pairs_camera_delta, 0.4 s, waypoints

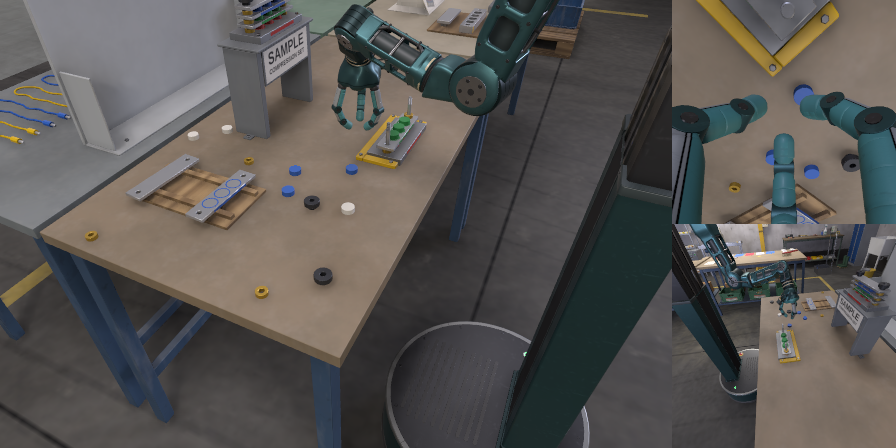R 53 -238 1089, 2 76 65, -15 65 -75, 32, tips 0 -24 152, 21 12 152, -21 12 152. Base. Camera 1442, -2 -76 -65

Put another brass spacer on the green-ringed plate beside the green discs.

position x=-103 y=+67 z=-31 rotation rx=+0.1 ry=+16.4 rz=+14.0 grip=+1 thumb thumb_x=+0 thumb_y=+0 thumb_z=+0 index index_x=+1 index_y=+0 index_z=+0 middle middle_x=-1 middle_y=+0 middle_z=+0 | base forward=+0 left=+0 turn_left=+0.0
